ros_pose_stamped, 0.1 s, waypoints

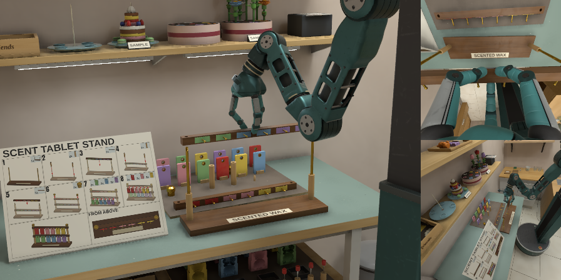R 444 53 276, -6 -1 -100, -70 -71 5, 24, tips 0 -17 152, 16 9 151, -22 13 154. Base. Camera -725 952 667, 81 -52 -28, -55 -83 -3
pose: {position: {x: 0.4442, y: 0.0534, z: 0.2759}, orientation: {x: 0.924, y: -0.382, z: -0.028, w: 0.016}}
gripper: {position: 0.0240}
thumb: {thumb_x: 0.0000, thumb_y: -0.0173, thumb_z: 0.1516}
index: {index_x: 0.0159, index_y: 0.0092, index_z: 0.1513}
middle: {middle_x: -0.0218, middle_y: 0.0126, middle_z: 0.1537}
base: {forward: 0.0000, left: 0.0000, turn_left: 0.000}

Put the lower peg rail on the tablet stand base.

pose: {position: {x: 0.4451, y: 0.0533, z: 0.2719}, orientation: {x: 0.923, y: -0.384, z: -0.027, w: 0.017}}
gripper: {position: 0.0091}
thumb: {thumb_x: -0.0010, thumb_y: -0.0147, thumb_z: 0.1505}
index: {index_x: 0.0117, index_y: 0.0111, index_z: 0.1505}
middle: {middle_x: -0.0107, middle_y: 0.0055, middle_z: 0.1487}
base: {forward: -0.0001, left: 0.0000, turn_left: 0.000}
